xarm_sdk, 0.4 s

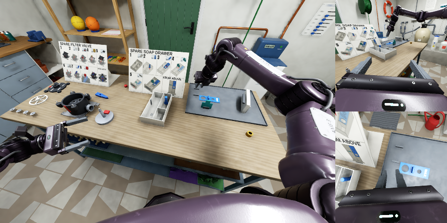R 674 -327 134, 46 -2 -89, -10 -99 -3, 24. L 456 277 138, 27 -96 -7, -96 -26 -11, 110. Base. Camera 133 -15 543, 66 -13 -74, -20 -98 0
right.set_servo_cartesian([673.8, -326.6, 134.4, -178.2, -27.4, -6.8])
right.set_gripper_position(189)
left.set_servo_cartesian([456.0, 277.2, 137.6, -123.9, -82.7, -130.8])
left.set_gripper_position(850)
base.move(0.0, 0.0, 0.0)

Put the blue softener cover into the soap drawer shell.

right.set_servo_cartesian([670.9, -351.1, 118.2, -178.8, -25.9, -12.2])
left.set_servo_cartesian([455.9, 277.3, 137.3, -123.7, -82.6, -130.9])
base.move(0.1, 0.0, 0.0)
